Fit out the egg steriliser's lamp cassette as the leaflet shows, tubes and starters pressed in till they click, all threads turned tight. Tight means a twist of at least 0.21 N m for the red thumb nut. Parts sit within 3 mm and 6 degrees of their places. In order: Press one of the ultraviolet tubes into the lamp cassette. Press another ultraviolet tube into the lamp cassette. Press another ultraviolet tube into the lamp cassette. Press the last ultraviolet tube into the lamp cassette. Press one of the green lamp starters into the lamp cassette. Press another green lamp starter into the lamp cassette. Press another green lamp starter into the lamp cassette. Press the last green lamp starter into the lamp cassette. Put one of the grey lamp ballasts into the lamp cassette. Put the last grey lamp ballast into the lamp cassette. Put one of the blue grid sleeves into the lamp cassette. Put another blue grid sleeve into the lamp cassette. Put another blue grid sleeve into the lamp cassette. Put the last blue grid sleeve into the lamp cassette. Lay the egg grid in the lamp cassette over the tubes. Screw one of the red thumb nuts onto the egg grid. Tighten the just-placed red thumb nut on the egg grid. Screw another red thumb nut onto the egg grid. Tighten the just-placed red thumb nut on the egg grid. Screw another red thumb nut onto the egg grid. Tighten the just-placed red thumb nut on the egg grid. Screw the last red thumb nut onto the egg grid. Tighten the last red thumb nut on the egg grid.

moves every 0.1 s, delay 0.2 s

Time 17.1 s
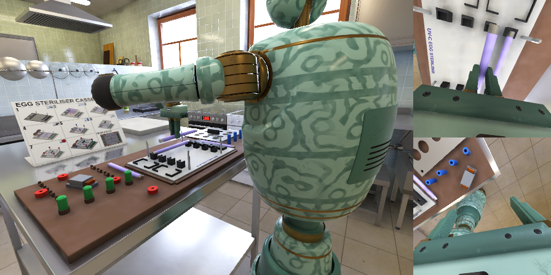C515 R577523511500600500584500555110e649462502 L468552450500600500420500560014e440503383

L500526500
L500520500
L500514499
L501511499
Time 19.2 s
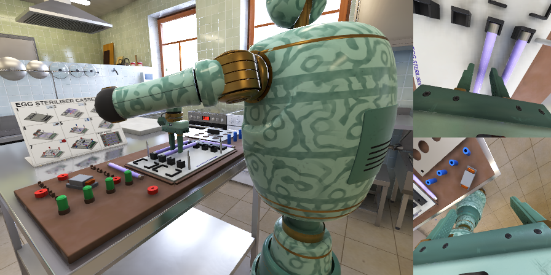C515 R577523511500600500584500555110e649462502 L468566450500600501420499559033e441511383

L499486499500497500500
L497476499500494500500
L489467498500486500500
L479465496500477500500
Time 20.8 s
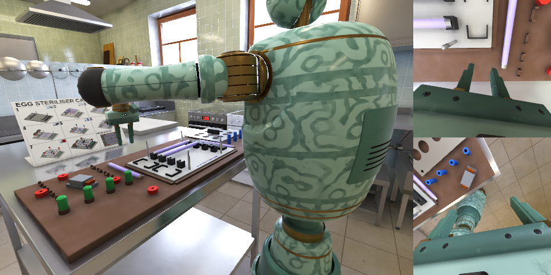C515 R576523511500600500584500555110e649462502 L419556441500600500425500434033e439500372

L500500500500500500500
hold
hold
B500499501
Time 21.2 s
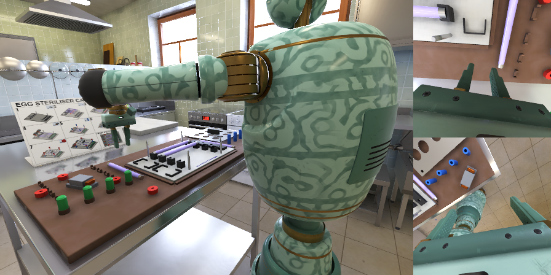C515 R577523511500600500584500555110e649462502 L416557441500600500428500431033e440501373

B496494509
B489485523
B482475537
B479469545
L503498500 B479469546
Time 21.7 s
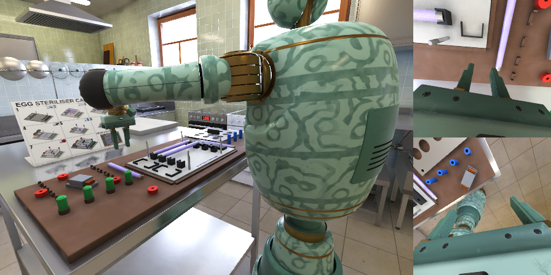C515 R576523512500600500582500557110e649462504 L418558437500600500430500429033e443501369

B483474539
B489483525
hold
hold
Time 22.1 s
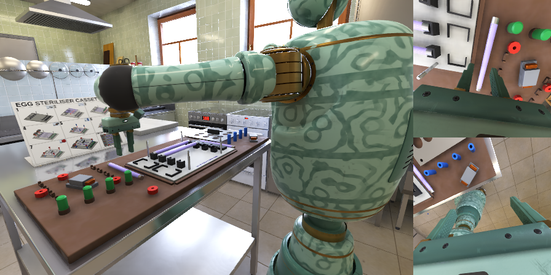C515 R577523510499600500575500567110e649462512 L429557417500600500439500421033e462501353

hold
hold
hold
hold
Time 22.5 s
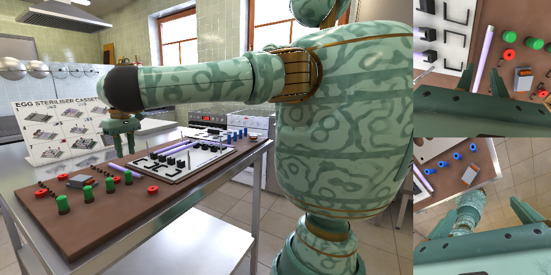C515 R576523510500600500573500568110e649462513 L430557414500600500441500420033e465501351

hold
L499510499500500500494
L499520498
L500529498
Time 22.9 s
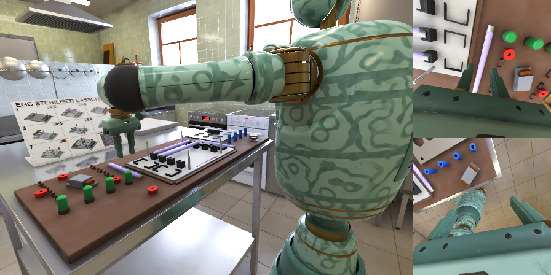C515 R576523510500600500573500568110e649462513 L430557414500600500441500420033e465501351

L500532499
L500528499
L500521499
L500511499
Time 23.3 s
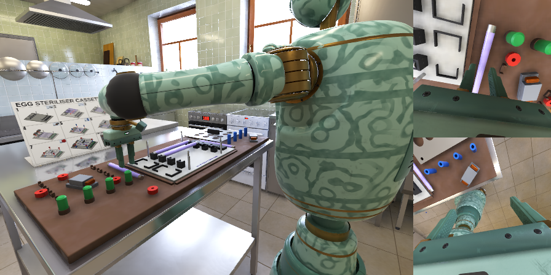C515 R576523510500600500573500568110e649462513 L430568414500600500441500420027e465505351

hold
hold
hold
L501499500500501500472
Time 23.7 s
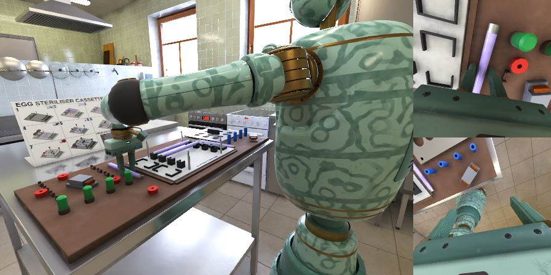C515 R576523510500600500573500568110e649462513 L430574414500600500441500420027e465508352

hold
L500500500
hold
hold
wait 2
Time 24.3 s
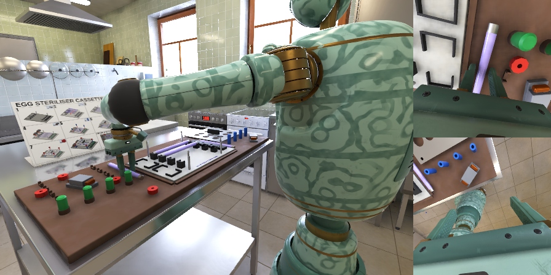C515 R576523510500600500573500568110e649462513 L430574414500600500440500420027e465508352

hold
L501492500501502500500
L502480501501507500500
L507466503500516500500
L516457507499525500500
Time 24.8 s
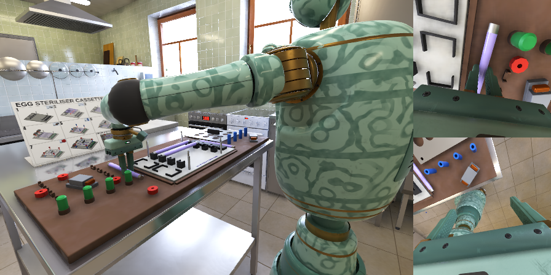C515 R576523510500600500573500568110e649462513 L430572414500600501438501421014e465507351

L525456513500533500500
L534461518500538500500
L541469522500540500500
L545477524499540500500
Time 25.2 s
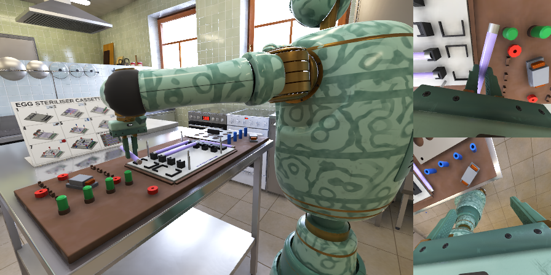C515 R576523510500600500573500568110e649462513 L436557417499600501417500444014e465502351

L547486525499540500500
L549492526500541500500
L551499526500540499500
L552505526500538499500
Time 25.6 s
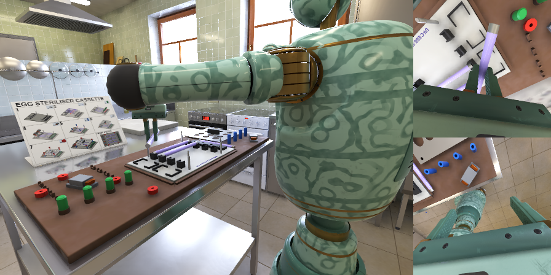C515 R576523510500600500573500568110e649462513 L453547427499600500400499499014e464500356

L545510524500532500500
L533512518500523500500
L520510510500513499500
L509504504
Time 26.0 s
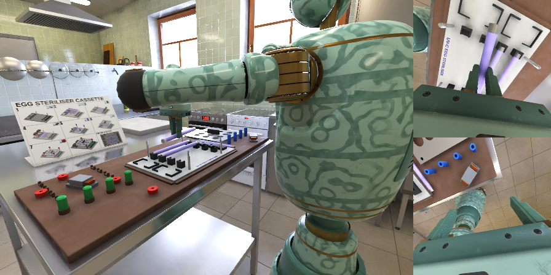C515 R576523510500600500573500568110e649462513 L473549439499600500413499550014e464503368

L502500500501501500500
hold
hold
L501510501
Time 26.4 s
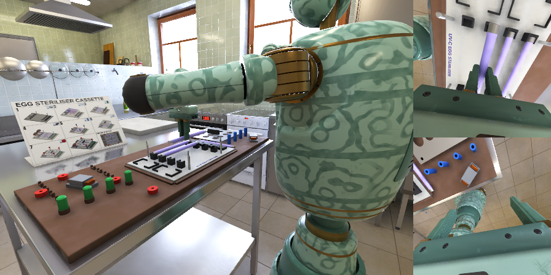C515 R576523510500600500573500568110e649462513 L478552442500600500420499560014e464505372

L501521502
L501527501
L501526500500500500500
L501521500
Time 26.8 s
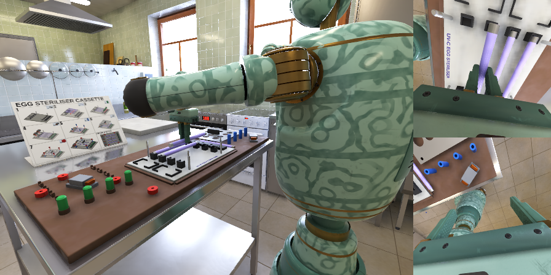C515 R576523510500600500573500568110e649462513 L478556442499600500420499560014e465507372

L500515500
L500511500
L500511499
L500512499
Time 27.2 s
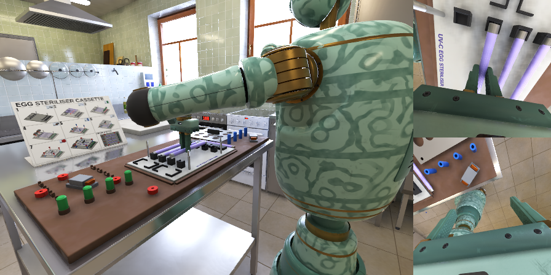C515 R576523510500600500573500568110e649462513 L478565443500600500420499560015e466513372

L500513499
L500514499
hold
hold
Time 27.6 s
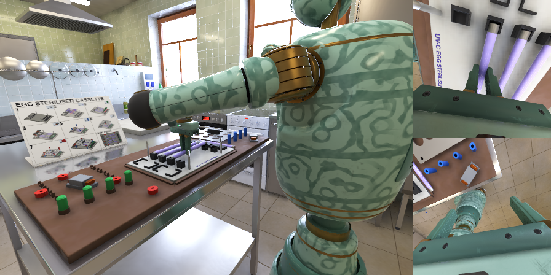C515 R577522510499600500573500568110e649462513 L478566443499600502420498560014e466514371

hold
L500515499
L500516499
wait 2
L500508499
L500501499
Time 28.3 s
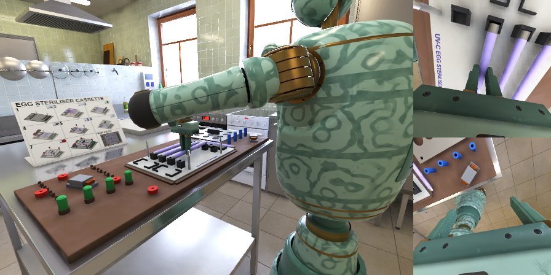C515 R577523510499600500573500568110e649462513 L478566443499600501420498560014e466514372

L500498499
L500497499
hold
hold
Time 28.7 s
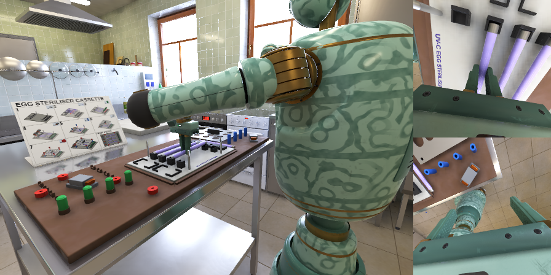C515 R576523511500600500573500568110e649462513 L478566443500600500420499560014e466513372

hold
L500491500
L501481499
L501476499
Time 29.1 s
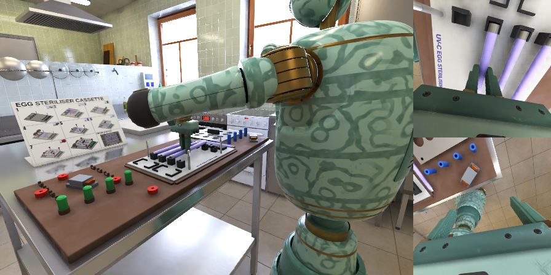C515 R576523510500600500573500568110e649462513 L478565443499600500420499560014e465512372

L500476499
L500477500
L500480500
L501488500
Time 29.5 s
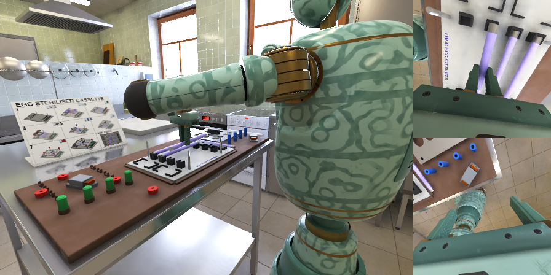C515 R576523510500600500573500568110e649462513 L478556442499600501420499560014e465508372

hold
L500499499
hold
L500501499
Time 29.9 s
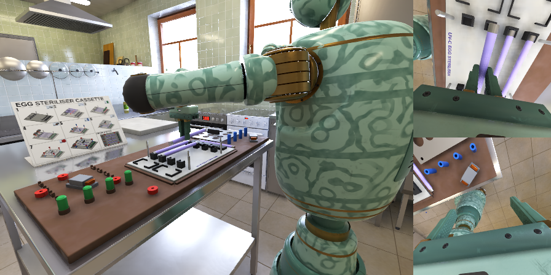C515 R576523510500600500573500568110e649462513 L478552442499600500420499560014e464504372

L500511499
L499521499
L499526499500501500500
L500526499
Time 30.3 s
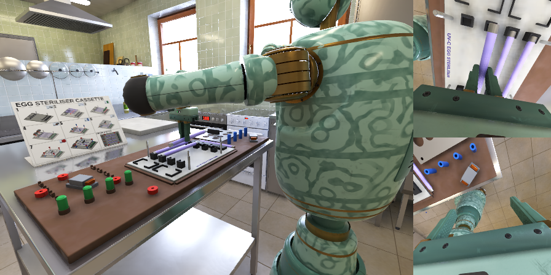C515 R576523510500600500573500568110e649462513 L478555442499600500420499560014e464505372

L501521499
L500515500
L500511500
L500510500
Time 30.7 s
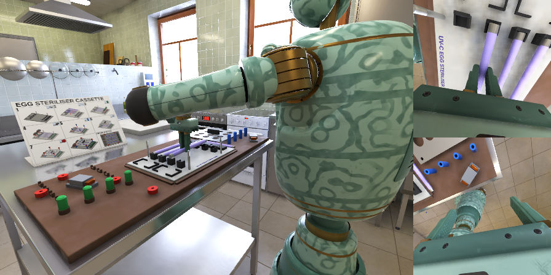C515 R576523510500600500573500568110e649462513 L478564442499600500421499561014e465511371

L500511500
L500511500
L500509499
hold
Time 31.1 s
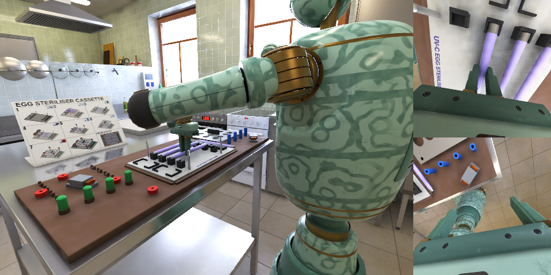C515 R577523510499600500573500568110e649462513 L477568442499600500420499560015e466514372

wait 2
L500511499
L500512499
L500514499
L500515499
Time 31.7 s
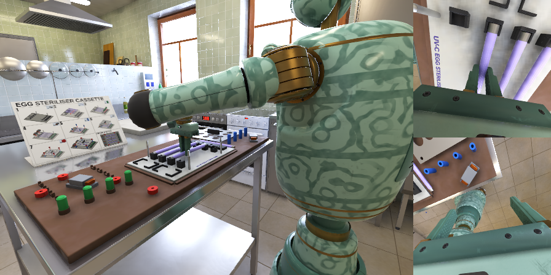C515 R577523510499600500573500568110e649462513 L477568442499600500420499560014e466514371

hold
hold
L500508499
L500501499
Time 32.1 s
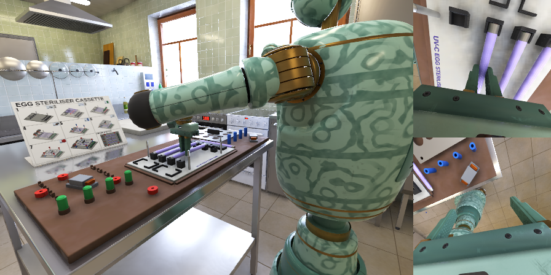C515 R577523510499600500573500568110e649462513 L477568442499600501420498560014e466514371

L500499499
L500498499
L500497499
hold
